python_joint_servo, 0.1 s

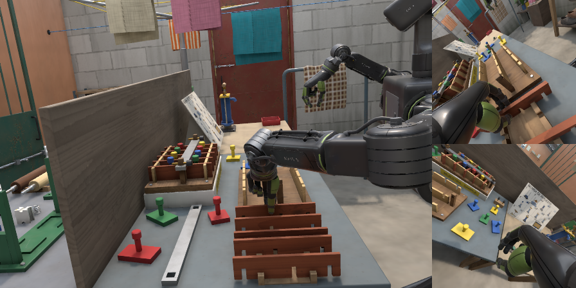R joints 98 109 -62 122 -82 85 -164, 301 -451 214, 0 0 -100, 100 0 0, 15, tips 15 32 124, 24 62 126, 6 62 126, -10 40 66, -22 39 60. L joints 97 66 -102 109 119 -53 -47, 419 201 51, 1 -5 -100, -18 98 -5, 15, tips 15 -32 124, 23 -62 126, 6 -62 125, -10 -40 66, -21 -39 60. Torso joints 281. Base. Camera 304 1047 436, 27 -93 -24, -96 -26 -9
right.servo_j([1.705, 1.899, -1.089, 2.138, -1.440, 1.481, -2.869])
right.gripper.move(0.015)
right.move_thumb(0.015, 0.032, 0.124)
right.move_index(0.024, 0.062, 0.126)
right.move_middle(0.006, 0.062, 0.126)
right.move_ring(-0.010, 0.040, 0.066)
right.move_little(-0.022, 0.039, 0.060)
left.servo_j([1.695, 1.152, -1.787, 1.910, 2.083, -0.925, -0.828])
left.gripper.move(0.015)
left.move_thumb(0.015, -0.032, 0.124)
left.move_index(0.023, -0.062, 0.126)
left.move_middle(0.006, -0.062, 0.125)
left.move_ring(-0.010, -0.040, 0.066)
left.move_little(-0.021, -0.039, 0.060)
torso.move(0.281)
base.move(0.000, 0.000, 0.000)

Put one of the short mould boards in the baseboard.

right.move_ring(-0.010, 0.041, 0.066)
right.move_little(-0.021, 0.039, 0.060)
left.servo_j([1.694, 1.150, -1.787, 1.908, 2.084, -0.924, -0.829])
left.gripper.move(0.014)
left.move_thumb(0.015, -0.033, 0.124)
left.move_index(0.023, -0.060, 0.126)
left.move_middle(0.006, -0.061, 0.125)
left.move_ring(-0.010, -0.040, 0.065)
